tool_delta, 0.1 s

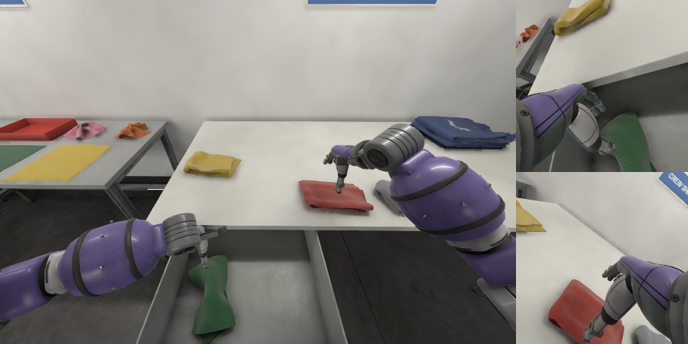R 233 351 405, 0 99 14, -1 -14 99, 96, tips 15 -12 123, 21 104 125, 4 106 125, -13 107 122. L -169 546 247, 10 97 -22, 40 -24 -88, 58, tips 15 -10 125, 24 -83 126, 6 -83 125, -10 -40 66. Base. Head 0 40. Camera 1289, 0 65 76, 100 0 0

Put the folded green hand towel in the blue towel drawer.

Rt500499499i500502499m500500500r500500500 L501494519501500499501t500500500i500500500m500500500r501500500 B500500500
